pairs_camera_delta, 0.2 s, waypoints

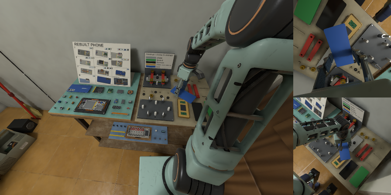R 217 -45 662, 0 65 76, -69 55 -47, 71. Base. Head 0 49. Camera 559, 0 -66 -75

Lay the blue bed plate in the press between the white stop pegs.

position x=-59 y=+19 z=-17 rotation rx=+0.0 ry=-8.1 rz=-9.0 grip=-10 | base forward=+0 left=-1 turn_left=+0.0 | head pan=+0.0 tilt=-0.2
